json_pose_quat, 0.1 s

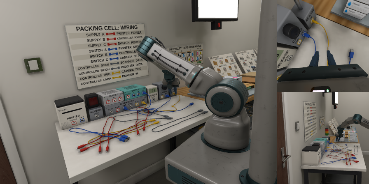R 566 -391 86, 18 -43 -88, -94 -35 -2, 26. Base. Camera -139 569 415, 73 -64 -25, -68 -73 -10
{"arm": {"position": [0.566, -0.391, 0.086], "rotation": [0.132, 0.796, -0.554, 0.203], "gripper": 0.026}, "base": [0.000, 0.000, 0.000]}

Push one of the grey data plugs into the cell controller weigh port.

{"arm": {"position": [0.547, -0.348, 0.087], "rotation": [0.168, 0.697, -0.674, 0.176]}}
